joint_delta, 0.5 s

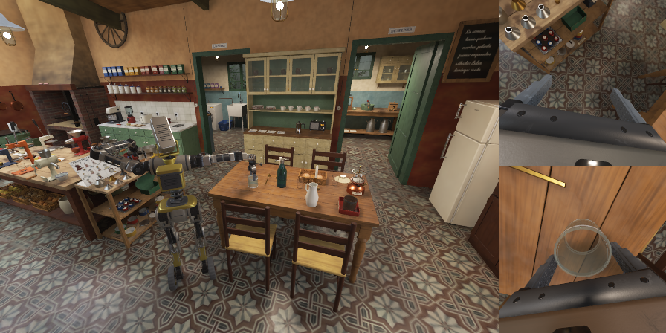R joints 79 95 -106 60 -75 68 -128, 238 -701 136, 0 0 -100, -100 0 0, 99. L joints -15 119 25 118 97 -59 44, 456 319 398, 53 0 -85, -1 -100 0, 110. Torso joints 460. Base. Camera -1531 -219 1084, 88 -23 -41, -26 -96 -3

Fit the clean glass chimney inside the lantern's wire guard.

R552459629606378639663492 L500499500500500500499500 B500500500
